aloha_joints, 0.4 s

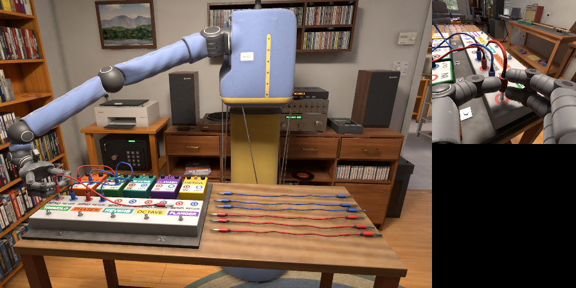R joints 61 56 -86 31 -52 83 103, 811 -702 101, 42 87 -26, 90 -43 2, 5, tips 0 -16 159, 15 12 161, -15 13 162. Torso joints 813. Base. Camera 1542 -36 537, -94 -13 -33, -13 99 -1
[1.058, 0.986, -1.504, 0.541, -0.906, 1.456, 1.792, 0.03, 0.000, -0.016, 0.159, 0.015, 0.012, 0.161, -0.015, 0.013, 0.162, 0.813, 0.000, 0.000, 0.000]

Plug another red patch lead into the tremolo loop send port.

[1.045, 0.961, -1.525, 0.500, -0.868, 1.485, 1.807, 0.00, 0.000, -0.003, 0.152, 0.015, 0.002, 0.155, -0.015, 0.000, 0.155, 0.813, 0.000, 0.000, 0.000]
